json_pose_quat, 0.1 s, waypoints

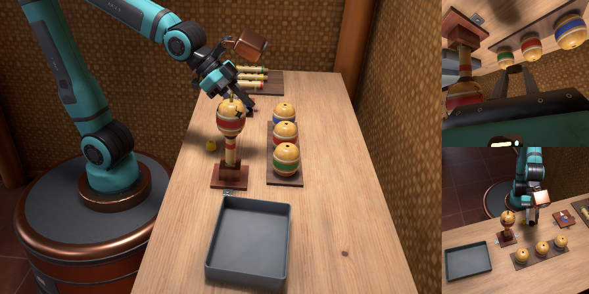R 471 -290 145, 62 -44 -64, 58 82 0, 31. Camera 281 -1140 616, 12 82 -56, 99 -15 0
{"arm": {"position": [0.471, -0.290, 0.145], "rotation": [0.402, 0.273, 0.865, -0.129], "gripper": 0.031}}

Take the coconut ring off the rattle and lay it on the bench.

{"arm": {"position": [0.483, -0.285, 0.080], "rotation": [0.400, 0.285, 0.861, -0.131], "gripper": 0.000}}
